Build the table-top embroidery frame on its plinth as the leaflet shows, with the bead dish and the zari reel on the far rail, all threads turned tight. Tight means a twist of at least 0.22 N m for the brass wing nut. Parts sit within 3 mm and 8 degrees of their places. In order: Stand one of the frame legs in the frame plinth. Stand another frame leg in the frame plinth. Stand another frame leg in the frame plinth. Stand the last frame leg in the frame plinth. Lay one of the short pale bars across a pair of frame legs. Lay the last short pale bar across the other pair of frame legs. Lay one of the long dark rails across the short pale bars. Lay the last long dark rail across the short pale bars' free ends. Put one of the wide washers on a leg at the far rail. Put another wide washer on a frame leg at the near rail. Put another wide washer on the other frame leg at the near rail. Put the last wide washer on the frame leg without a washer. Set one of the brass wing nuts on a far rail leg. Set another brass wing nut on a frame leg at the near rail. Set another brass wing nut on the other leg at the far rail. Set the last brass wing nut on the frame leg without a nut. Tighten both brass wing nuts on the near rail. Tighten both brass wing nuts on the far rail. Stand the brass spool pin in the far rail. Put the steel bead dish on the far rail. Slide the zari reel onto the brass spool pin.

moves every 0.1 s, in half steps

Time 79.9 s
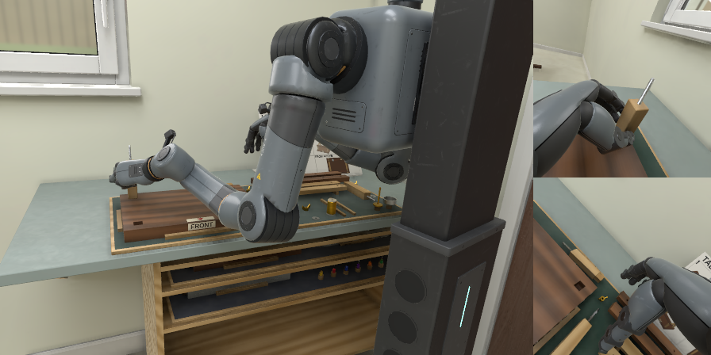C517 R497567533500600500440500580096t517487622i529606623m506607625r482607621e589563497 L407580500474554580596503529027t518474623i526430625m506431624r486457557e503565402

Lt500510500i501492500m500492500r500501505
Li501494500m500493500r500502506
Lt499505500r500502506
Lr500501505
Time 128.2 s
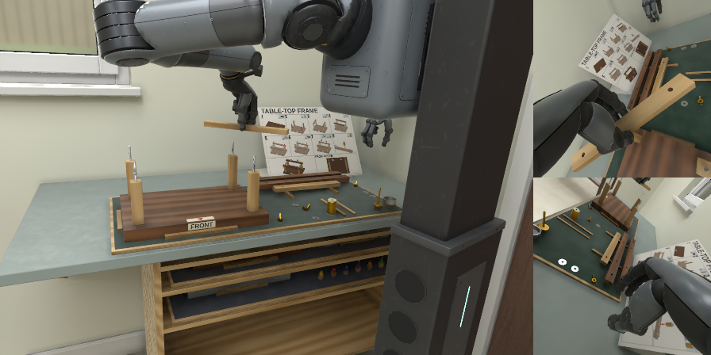C517 R607567593499600500403499474044t517516624i526577625m506577624r487540567e655475531 L484540512499600500462500407022t517473623i525434625m506435625r487458557e443490408

L380476447500538500500
L377482446500538500500
L377488446500538500500
L380492447499540498500
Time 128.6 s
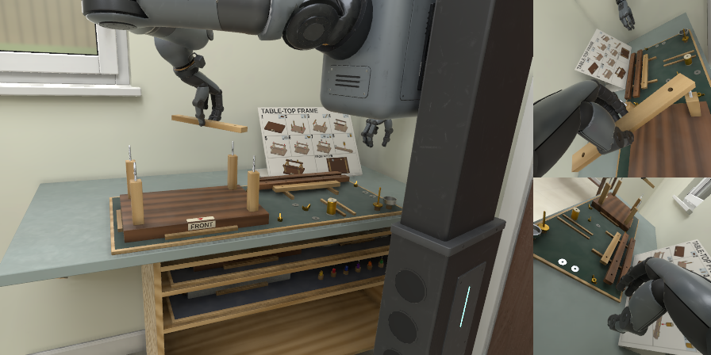C517 R607567593499600500403499474044t517516624i526577625m506577624r487540567e655475531 L459537501498600501438500422022t517473623i525434625m506435625r487458557e444477395

L379498445497540499500t503479494r500499499
L379504445498540501500
L379514445498540501500
L384524447498542501500
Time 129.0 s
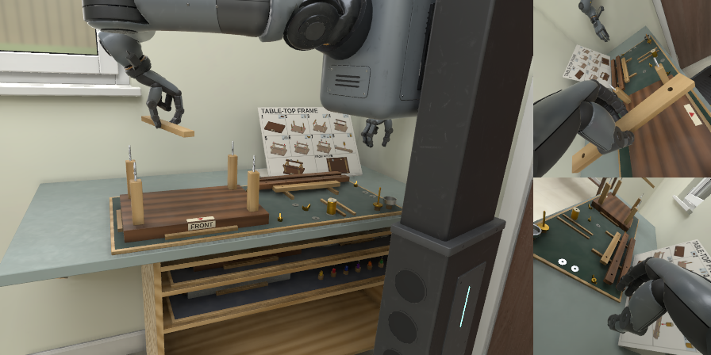C517 R607567593499600500403499474044t517516624i526577625m506577624r487540567e655475531 L433538489498600501417499444023t517474623i525434625m506435625r486457556e444479396

L394536449498540501500e491526541
L411546459498536501500t502477493m500511496
L440552471498526501500
L470548485498514501500
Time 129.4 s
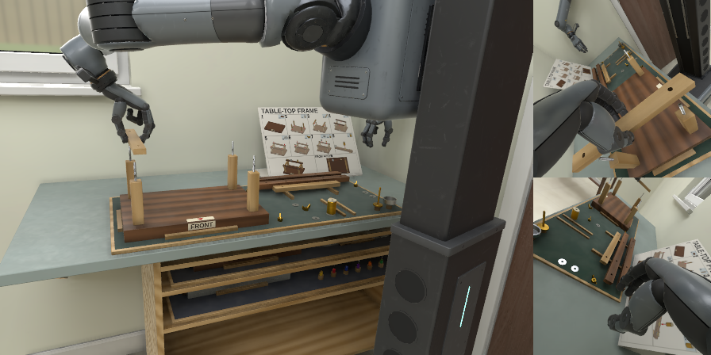C517 R607567593499600500403499474044t517516624i526577625m506577624r487540567e655475531 L417548482499600502407499464023t517474623i525434625m506435625r486457556e443485404

L488528492
hold
hold
hold
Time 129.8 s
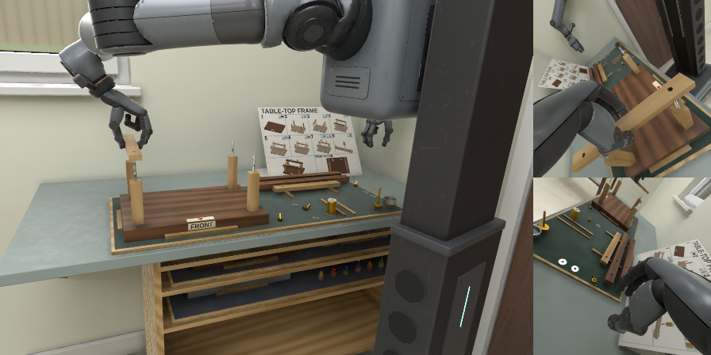C517 R607567593499600500403499474044t517516624i526577625m506577624r487540567e655475531 L417550481498600501406499465023t517474623i525434625m506435625r486457556e443487405

L500510500501502502500
L500520500
L501518502498502501500
L500510500
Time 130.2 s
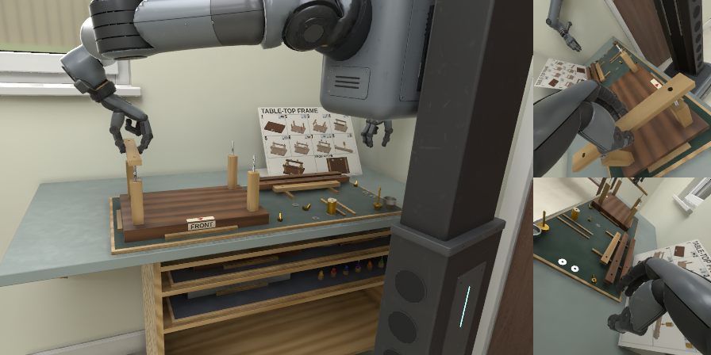C517 R607567593499600500403499474044t517516624i526577625m506577624r487540567e655475531 L417553481497600501406498466023t517474623i525434625m506435625r486457556e443488406

L500508500
L501508497
hold
L500500500
hold
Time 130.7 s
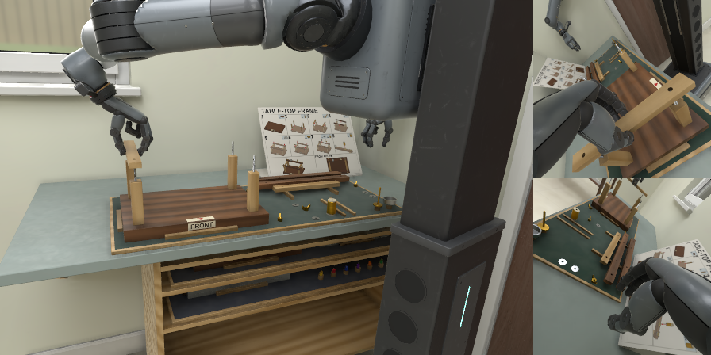C517 R607567593499600500403499474044t517516624i526577625m506577624r487540567e655475531 L417555481497600501406498466023t517474623i525434625m506435625r486457556e443489406

hold
L500520500
L502540499
L501548497
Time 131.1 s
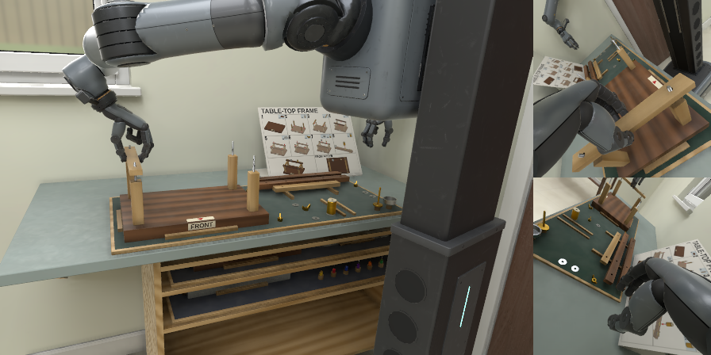C517 R607567593499600500403499474044t517516624i526577625m506577624r487540567e655475531 L417560481497600501406498466023t517474623i525434625m506435625r486457556e443491407

L499542498
L500526500
hold
hold
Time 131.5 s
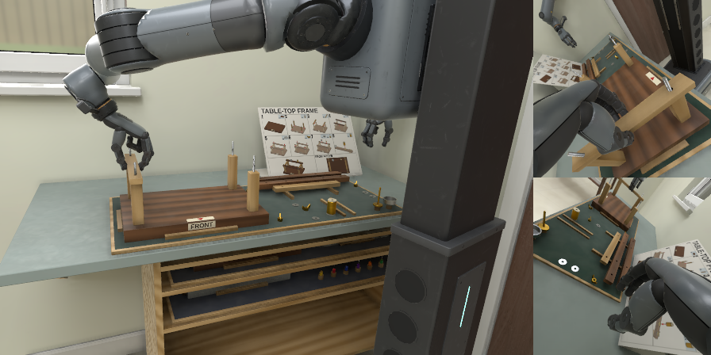C517 R607567593499600500403499474044t517516624i526577625m506577624r487540567e655475531 L417564481497600501406498466023t517474623i525434625m506435625r486457556e444494408

hold
Lt502483496i499508498m500509497
Lt500494499i500503499m500503499
Lt500501500i500499500m500499500
Lt500501500i500498500
Lt500501500i500498500m500498500
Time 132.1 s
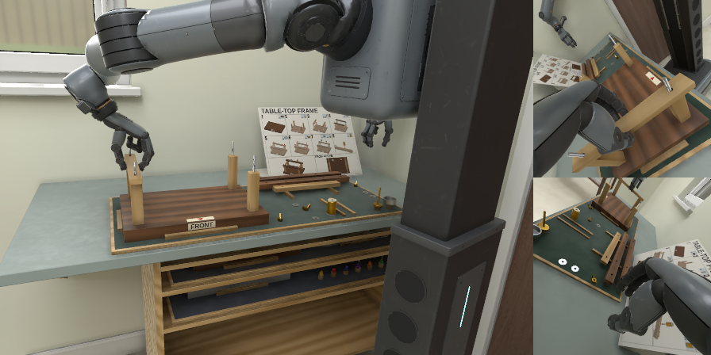C517 R607567593499600500403499474044t517516624i526577625m506577624r487540567e655475531 L417564481497600501406498466026t517476624i525433625m506434625r486457556e444494408

L500502500t500502500i500498500m500498500
Lt500505500i501495500m500493500r500501502
Lt500509500i501491500m500490500r500501505
Lt500506500r500501505
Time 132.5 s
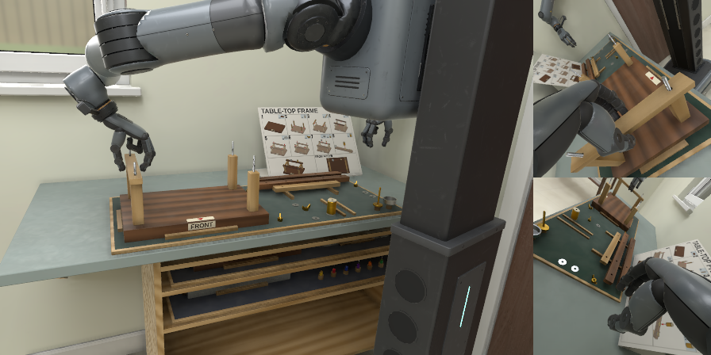C517 R607567593499600500403499474044t517516624i526577625m506577624r487540567e655475531 L417565481497600501406498466037t517481624i526427625m506427625r487458558e444494408

Lr500501505
Lr500501505
Lm500500499r500501505
hold
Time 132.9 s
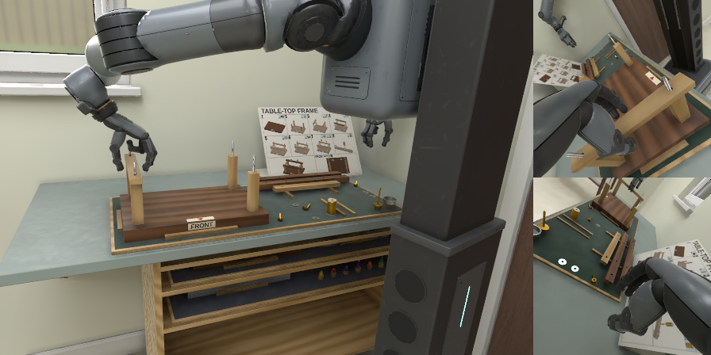C517 R607567593499600500403499474044t517516624i526577625m506577624r487540567e655475531 L417565481497600501406498466045t516484624i526423625m506423625r487459565e444494408

hold
hold
R485486491500486500500t500502500i500499500m500499500 L497472499
R468472481500472500500t501506499i500497499m500497499r500500499 L492444492500494500500e497468482
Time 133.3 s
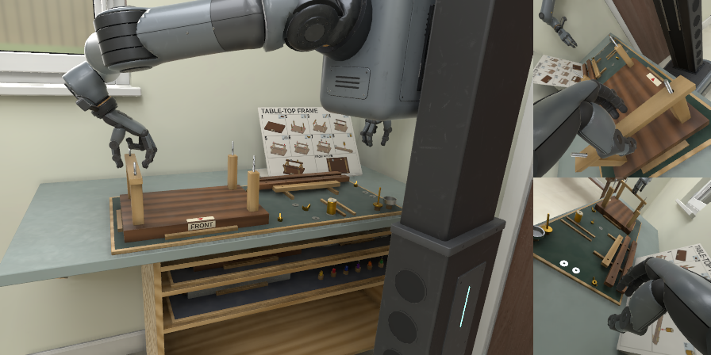C517 R605565592499600500406499467042t517517624i526576625m506577624r487540567e655475531 L416561481497600501406498466045t516484624i526423625m506423624r487459566e444493408

R445472467500456500500t500502500i500499500m500499500r500501500 L471428473500474500500e497454462
R426482453500442500500t500505500i500497500m500498500r500500499 L448432450499454498500e500454450
R411492444500436500500t500498500i500500501m500500501r500500501 L427448431501440497500e507458440
R403498441500434500500t500498500 L416468425501436497500e509464449
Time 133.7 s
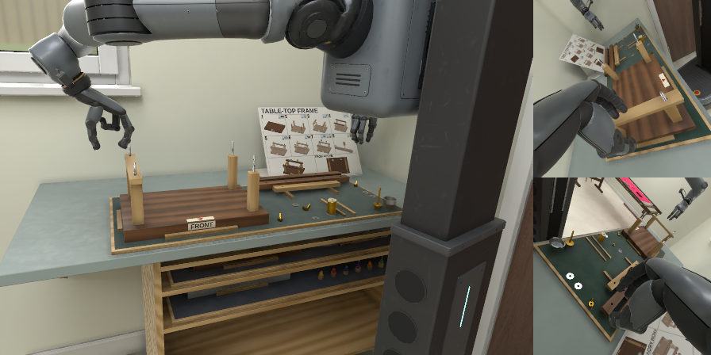C517 R589561581499600500428499431038t517520623i526574625m506575625r487540566e652478535 L404548470498600500424499435045t516484624i526423625m506423624r487459566e444483398

R400508438500432500500i500501500 L423484431500440496500
R398514439500432500500e442550538 L440492445501450497500
R399520441500432500500 L467496468500470500500
R400526438500432500500
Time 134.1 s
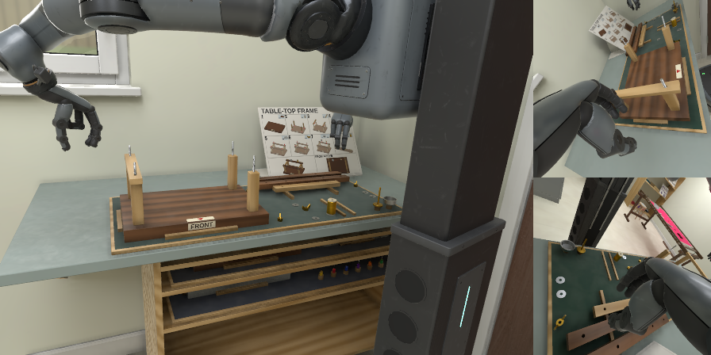C517 R567565568499600500471500404040t517519623i526575625m506575625r487540567e640489542 L394546460500600500447500415045t516484624i526423625m506423624r487459566e446479390

R400534438500432500500 L500500500
R402542442501434502500
R409556443501434502500e394552517 L500500500500500500500
R420566449500440500500e395546508 L500500500
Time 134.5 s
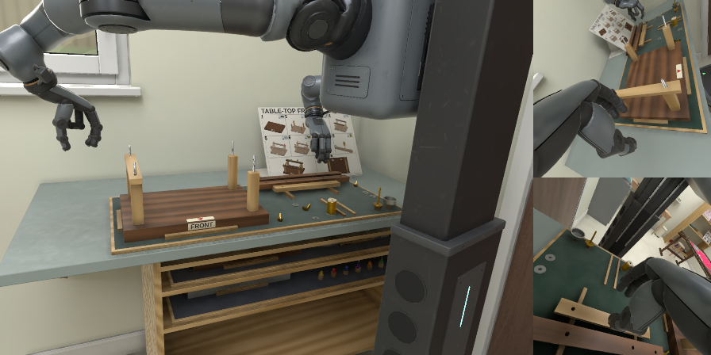C517 R547576555499600499520500402040t517519623i526575625m506575625r487540567e619501547 L394546460500600500447500415045t516484624i526423625m506423624r487459566e446479390

R443570463502456499500
R469564478503472501500
R490540491501486502500
R499514498
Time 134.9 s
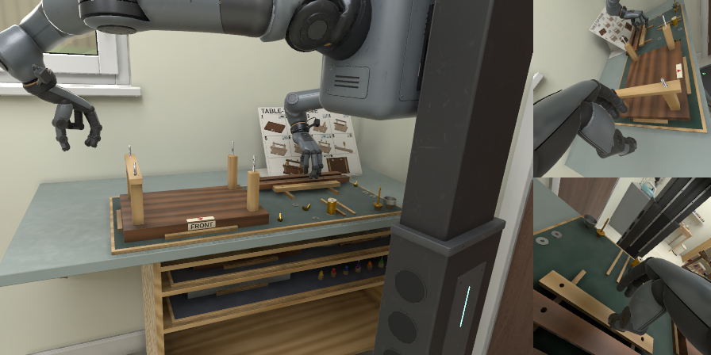C517 R541586552499600500538500408040t517519623i526575625m506575625r487540567e606508546 L394546460500600500447500415045t516484624i526423625m506423624r487459566e446479390

hold
hold
R499518503500502500500
R498538505502504499500
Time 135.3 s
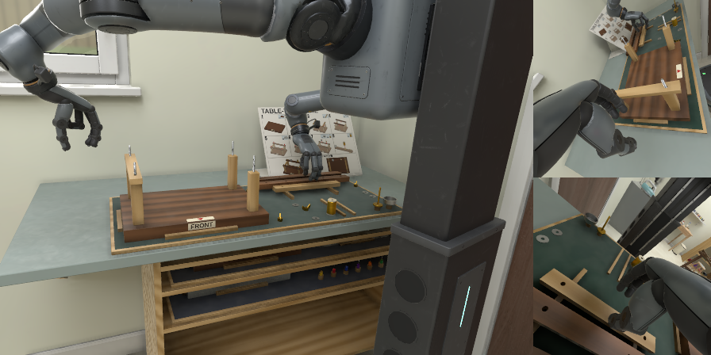C517 R540589552499600500537500407040t517519623i526575625m506575625r487540567e605509546 L394546460500600500447500415045t516484624i526423625m506423624r487459566e446479390

R499542503
R501532502
R501520497
R502508495
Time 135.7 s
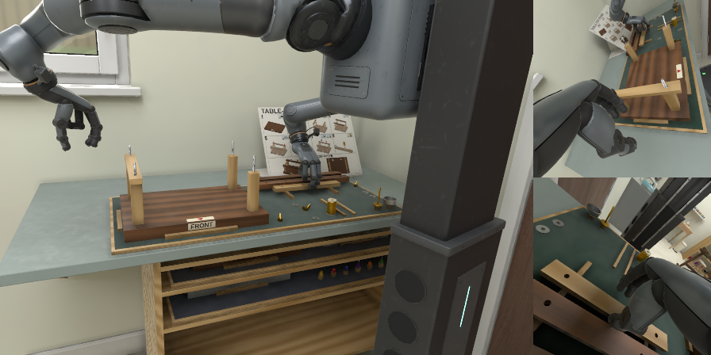C517 R540595552499600501536501407040t517518623i526575625m506575625r487540567e603512544 L394546461500600500447500415045t516484624i526423625m506423624r487459566e446479390

R502504495
R502504495
R504506494
R503508492
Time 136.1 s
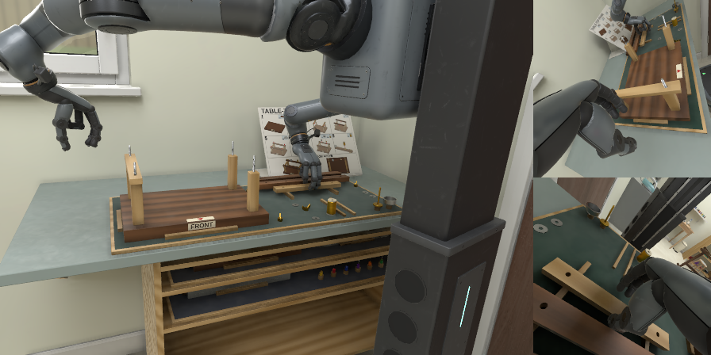C517 R541596551499600501536501407041t517518623i526575625m506575625r487540567e603513544 L394546460500600500447500415045t516484624i526423625m506423624r487459566e446479390

R502510495
R501510497
R501506497
hold
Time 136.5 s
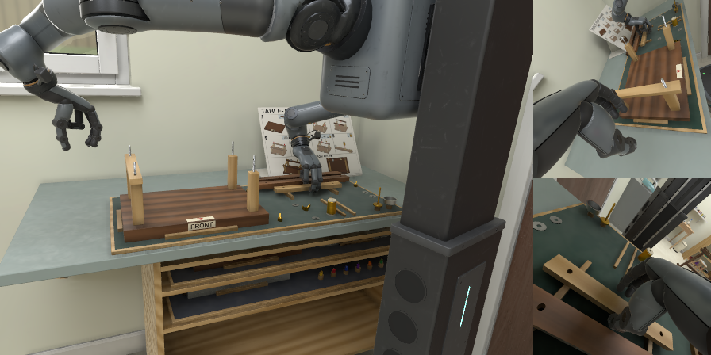C517 R541598550499600500536501407041t517518623i526575625m506575625r487540567e603514543 L394546460500600500447500415045t516484624i526423625m506423624r487459566e446479390

R500500500
hold
Rt500503500i500497500m500496500
Rt500509500i499491500m500491500
Rt500512500i499488500m500488500
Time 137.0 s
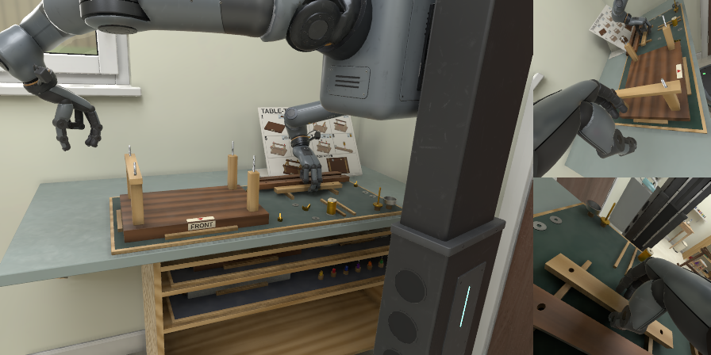C517 R541598550499600501536501407029t517523623i526569625m506569625r487540567e603514543 L394546460500600500447500415045t516484624i526423625m506423624r487459566e446479390

Rt500511500i499494500m500494500
Rt500499500m500499499
Rt501510497i500494498m500494497r500500498
Rt502520493i499489496m500489495r500500497
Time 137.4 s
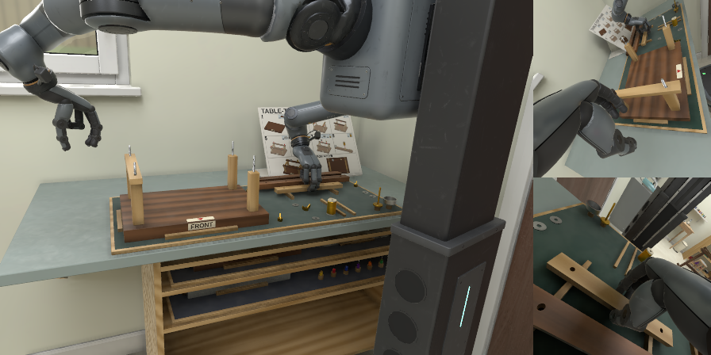C517 R541598550499600501536501407024t517526623i525566625m506566624r487540566e603514543 L394546460500600500447500415045t516484624i526423625m506423624r487459566e446479390

Rt503528490i499486495m500487494r500500497
Rt503528490r500500497
Rt503528490i499485495m500486494r500500497
Rm500486495r500500497
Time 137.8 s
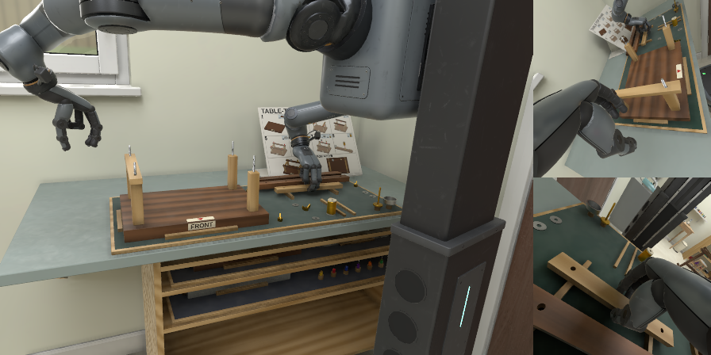C517 R541598550499600501536501407022t517527623i525565624m506565624r487540562e603514543 L394546460500600500447500415045t516484624i526423625m506423624r487459566e446479390

Rr500500497
hold
R500496500t503526491i499486496r500501497
R500476500
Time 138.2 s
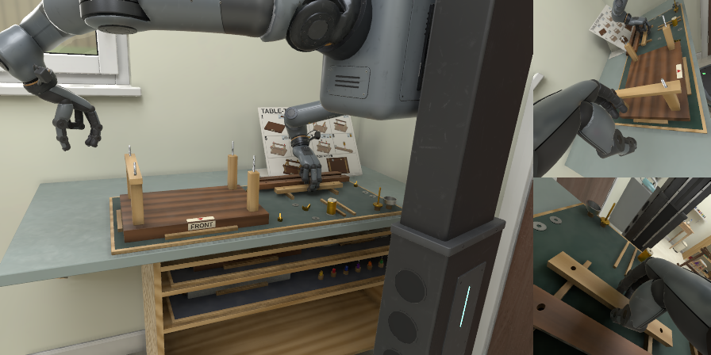C517 R541598550499600501536501407022t517527623i525565624m506565624r487541559e603513543 L394546461500600500447500415045t516484624i526423625m506423624r487459566e446479390

R499450498500502500500t503525492m500487495r500501498
R491422493500510500500
R481406486500520500500t503523492i499487496m500488495r500501499e524462516
R465398474500534500500t503523493e520462516
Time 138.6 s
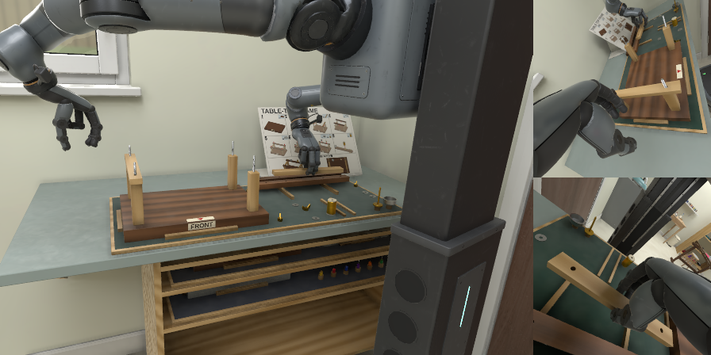C517 R538580548499600501526501403022t517527623i525565625m506565625r487542557e608508546 L394546461500600500447500415045t516484624i526423625m506423624r487459566e446479390

R448400459498546501500t503522493i499488496r500501499e514470512
R435410449498552501500m500489496
R425420445499558498500
R417428437497562499500
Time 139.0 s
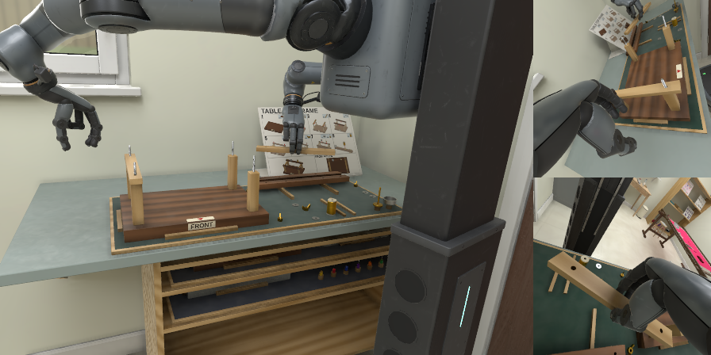C517 R524561537500600501486501401022t517527623i525565625m506565625r486543556e610503548 L394546460500600500447500415045t516484624i526423625m506423624r487459566e446479390

R411436433498566501500
R411446433501568502500
R408454432501568502500e473496503
R408464432498568501500
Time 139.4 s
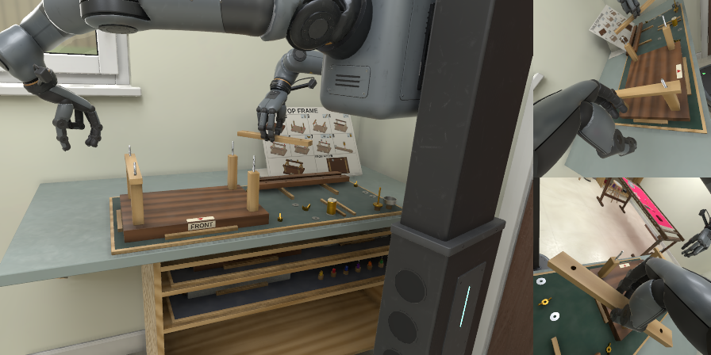C517 R505550523501600501441501419022t517527623i525565625m506565625r486543556e605502549 L394546460500600500447500415045t516484624i526423625m506423624r487459566e446479390

R408472432499568503500
R416486436499564503500
R428498443499558503500
R449516461501544502500
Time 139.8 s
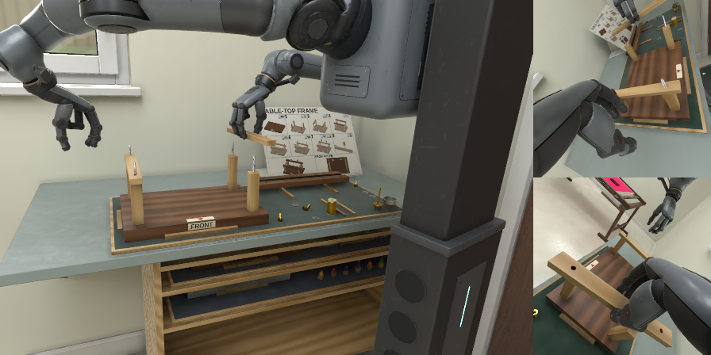C517 R488548510501600499412501453022t517527623i525565625m506565625r486543556e595505547 L394546460500600500447500415045t516484624i526423625m506423624r487459566e446479390

R468526475501530502500
R485520489501516502500
hold
hold
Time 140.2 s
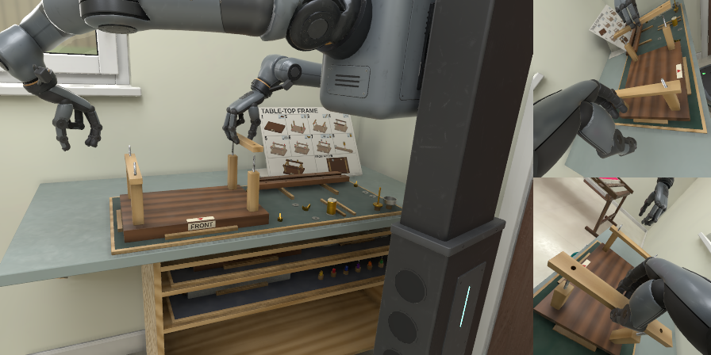C517 R485551508501600499408501462022t517527623i525565625m506565625r486543556e592509545 L394546460500600500447500415045t516484624i526423625m506423624r487459566e446479390

R502502499501500502500
hold
hold
R501512502503500501500
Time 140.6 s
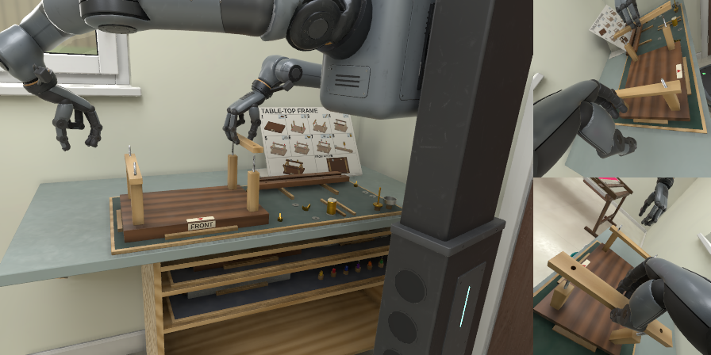C517 R485551508500600500407500462022t517527623i525565625m506565625r486543556e593509545 L394546460500600500447500415045t516484624i526423625m506423624r487459566e446479390

R501522502503498503500
R501520502
R500512500
R500508500
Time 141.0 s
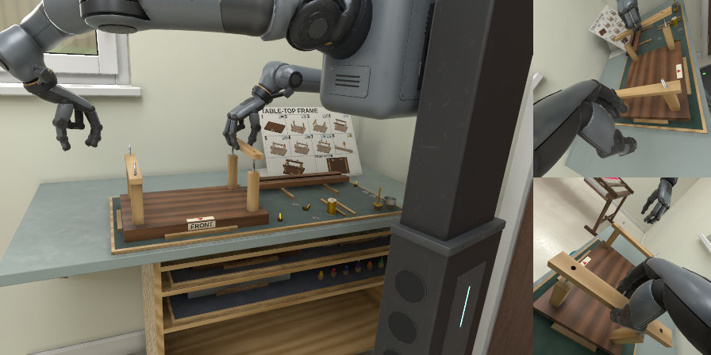C517 R485555508499600501408499461022t517527623i525565625m506565625r486543556e593511544 L394546461500600500447500415045t516484624i526423625m506423624r487459566e446479390

R500508500
hold
hold
hold
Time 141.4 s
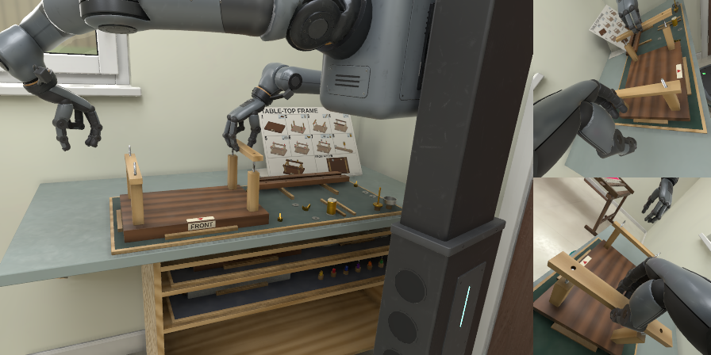C517 R485556508499600501408499461022t517527623i525565625m506565625r486543556e593511544 L394546460500600500447500415045t516484624i526423625m506423624r487459566e446479390

R502518499
R502540499
R502548499
R500542500
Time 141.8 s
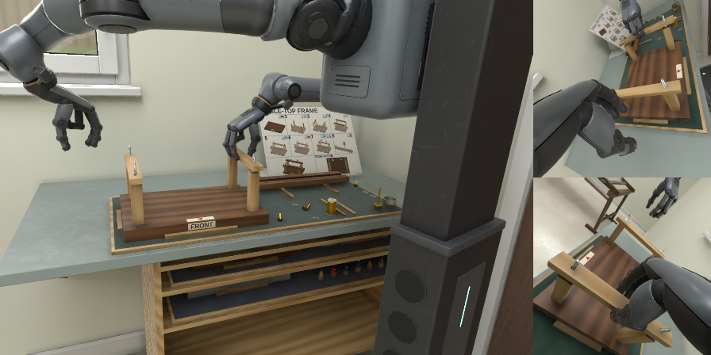C517 R485564508499600501408500461022t517527623i525565625m506565625r486543556e594514542 L394546460500600500447500415045t516484624i526423625m506423624r487459566e446479390

R500526500
hold
Rt502523492i499487496
hold
Rt501518495i499490497m500491497
